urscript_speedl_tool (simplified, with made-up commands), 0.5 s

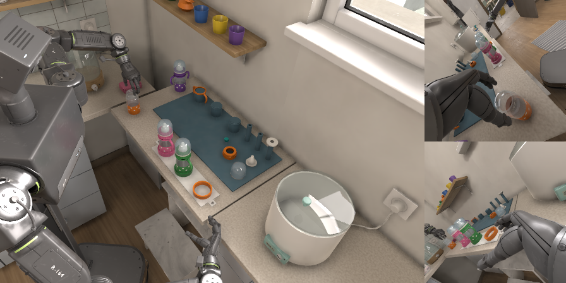R 8 937 526, -60 13 79, 79 0 61, 76, tips 13 -5 105, 18 83 105, 3 84 105, -10 84 102, -24 84 88. L -318 895 1177, 0 100 -1, -67 1 74, 69, tips 12 2 104, 20 -80 106, 5 -80 105, -9 -34 55, -18 -33 50. Base. Camera 1028, 4 72 69, 100 -5 0

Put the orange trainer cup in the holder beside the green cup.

right: speedl(in_tool([0.000, 0.000, 0.000, 0.00, 0.00, 0.00]), a=5)
right: rq_move(14)
right: set_thumb([0.000, 0.000, 0.000])
right: set_index([0.000, 0.000, 0.000])
right: set_middle([0.000, 0.000, 0.000])
right: set_ring([0.000, 0.000, 0.000])
right: set_little([0.000, 0.000, 0.000])
left: speedl(in_tool([0.000, 0.000, 0.054, 0.00, 0.00, 0.00]), a=5)
left: rq_move(64)
left: set_thumb([0.000, -0.010, 0.000])
left: set_index([0.000, 0.008, 0.000])
left: set_middle([0.000, 0.009, 0.000])
left: set_ring([0.000, 0.000, 0.000])
left: set_little([0.000, 0.000, 0.000])
set_base([0.000, 0.000, 0.000])
